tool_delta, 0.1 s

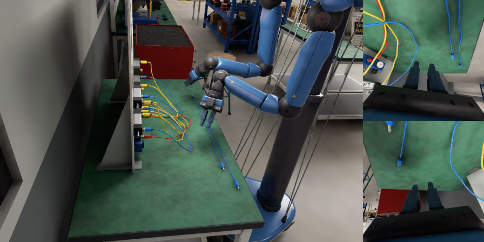R 90 660 1451, -43 76 48, -75 0 -67, 22. L 155 659 1017, -28 77 -58, 91 1 -42, 22. Base. Camera 783, 4 54 84, 100 -7 0

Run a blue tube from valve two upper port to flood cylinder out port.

R520479513516500519500 L491548537482499480500 B500500500
